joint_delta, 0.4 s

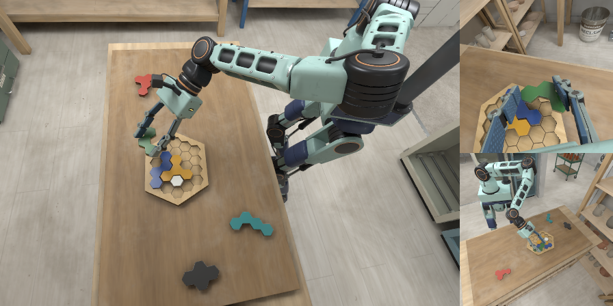R joints -71 77 -70 109 136 69 77, 600 327 123, 50 56 -67, 74 -67 0, 65. Torso joints 399. Base. Camera 409 640 719, -5 -47 -88, -99 -11 12

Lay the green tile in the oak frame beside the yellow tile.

R557519497440448637402490 B500500500
